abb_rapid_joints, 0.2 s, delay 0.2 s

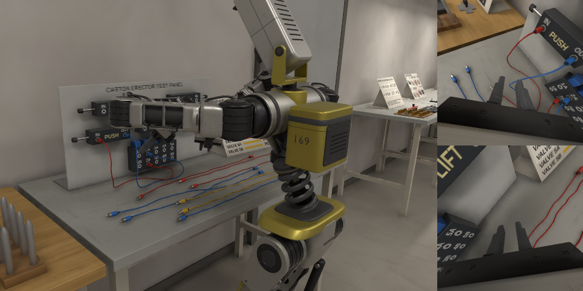R joints 102 19 -124 101 53 -79 136, 538 -145 99, 61 -37 -70, -63 -76 -15, 24. L joints 90 34 -96 114 -130 111 -60, 482 203 175, 49 52 -70, 72 -69 0, 24. Torso joints 443. Base. Camera -539 887 526, 67 -69 -27, -72 -70 2
T_ROB_R: MoveAbsJ [101.8,18.9,-124.3,100.5,53.0,-79.4,136.4], vmax, fine, tool0;
T_ROB_R: g_MoveTo 23.6;
T_ROB_L: MoveAbsJ [90.4,34.4,-95.5,113.6,-130.0,110.7,-60.0], vmax, fine, tool0;
T_ROB_L: g_MoveTo 24.1;
Set_torso [443.1];
Set_base [0.0,0.0,0.0];

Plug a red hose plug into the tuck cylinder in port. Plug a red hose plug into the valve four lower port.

T_ROB_R: MoveAbsJ [99.5,26.4,-123.4,98.9,55.4,-86.2,138.2], vmax, fine, tool0;
T_ROB_L: MoveAbsJ [90.9,30.8,-101.8,110.4,-121.3,115.2,-40.9], vmax, fine, tool0;
